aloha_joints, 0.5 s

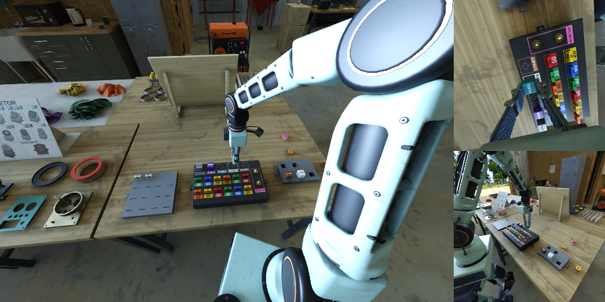R joints -9 26 31 112 -18 47 -63, 395 250 117, 0 -1 -100, -92 -40 0, 26. Torso joints 375. Base. Camera -7 159 657, 61 20 -77, 31 -95 0
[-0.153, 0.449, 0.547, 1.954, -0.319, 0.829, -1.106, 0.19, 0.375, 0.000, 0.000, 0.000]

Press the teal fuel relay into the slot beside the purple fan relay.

[-0.302, 0.528, 0.534, 1.913, -0.364, 0.800, -0.948, 0.00, 0.375, 0.000, 0.000, 0.000]
